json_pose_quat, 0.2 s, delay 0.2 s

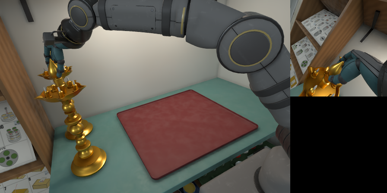R 504 457 1258, 21 35 -91, 85 39 35, 26, tips 13 12 105, 13 65 105, 6 36 61. Base. Camera -20 394 1378, 82 -33 -47, -42 -90 -10
{"arm": {"position": [0.504, 0.457, 1.258], "rotation": [0.001, 0.510, 0.835, 0.207], "gripper": 0.026, "thumb": [0.013, 0.012, 0.105], "index": [0.013, 0.065, 0.105], "middle": [0.006, 0.036, 0.061]}, "base": [0.000, 0.000, 0.000]}

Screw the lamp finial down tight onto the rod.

{"arm": {"position": [0.503, 0.456, 1.258], "rotation": [-0.068, 0.520, 0.824, 0.216], "gripper": 0.028, "thumb": [0.013, 0.011, 0.105], "index": [0.013, 0.067, 0.105], "middle": [0.006, 0.036, 0.062]}}
